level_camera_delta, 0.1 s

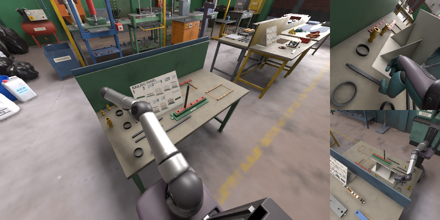R -289 670 695, 0 100 0, 80 0 60, 13, tips 18 27 106, 17 67 108, 6 44 74, -10 40 66, -21 39 60. Base. Head -31 45. Camera 753, 0 71 71, 100 0 0

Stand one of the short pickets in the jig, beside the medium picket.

R501541499500500500501t500499500i500500500m500500499r500500499l500500500 B500500500 E500500
